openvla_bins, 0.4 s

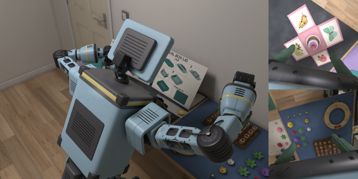R 439 130 1092, 3 78 62, -66 -45 60, 110. L -168 -87 1755, 3 79 62, -84 -32 44, 109. Base. Camera 1917, -3 -79 -62

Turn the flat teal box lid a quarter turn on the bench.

128 128 128 128 128 128 255 128 126 126 128 128 128 253 128 128 128
